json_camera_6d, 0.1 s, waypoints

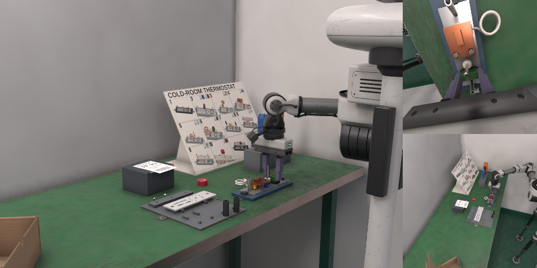R 221 128 1490, 0 98 21, -73 -14 67, 35. Base. Camera 1284, -1 -98 -21
{"arm": {"position": [0.221, 0.128, 1.490], "rotation": [-0.684, 0.154, -0.713, -0.729, -0.141, 0.670], "gripper": 0.035}, "base": [0.000, 0.000, 0.000]}

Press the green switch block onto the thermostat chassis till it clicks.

{"arm": {"position": [0.221, 0.144, 1.494], "rotation": [-0.685, 0.150, -0.713, -0.729, -0.141, 0.670], "gripper": 0.001}, "base": [0.000, 0.000, 0.000]}
